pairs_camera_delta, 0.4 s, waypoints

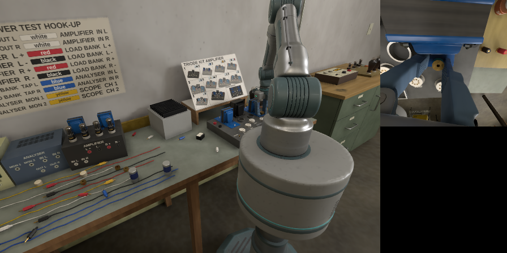R 463 -90 1201, 13 85 50, 95 -26 20, 32. Base. Camera 589, -7 -87 -49

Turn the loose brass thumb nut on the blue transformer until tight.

position x=-1 y=-3 z=+3 rotation rx=-1.0 ry=-15.7 rz=-8.9 | base forward=+0 left=+0 turn_left=+0.0
